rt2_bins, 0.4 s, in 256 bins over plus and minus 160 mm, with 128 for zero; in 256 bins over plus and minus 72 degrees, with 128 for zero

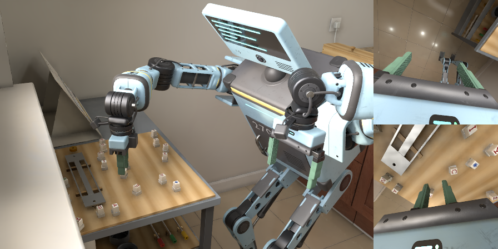R 651 -109 82, 0 1 -100, -64 -77 -1, 31. L 421 323 229, 0 0 -100, 0 -100 0, 110. Base. Camera 1058 786 697, -52 -73 -43, -82 57 3

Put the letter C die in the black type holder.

0 113 96 125 128 128 128 184 128 128 128 128 128 128 0 128 128 128
